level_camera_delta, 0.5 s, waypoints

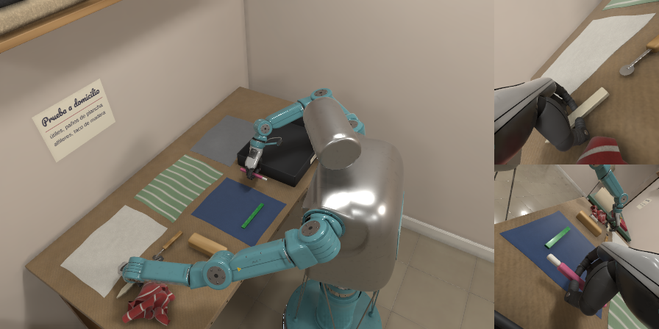R -31 1138 1157, 0 100 0, -55 0 -83, 2, tips 18 34 106, 19 57 108, 6 44 65. L -480 1206 702, 0 100 0, 82 0 -57, 7, tips 18 -31 106, 18 -62 108, 6 -44 65. Base. Camera 2006, -4 68 74, 100 6 0

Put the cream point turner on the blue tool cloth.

R500500500500500500498t500503499i501495498m500500500 L518428511500500500496t500499499i500505499m500500500
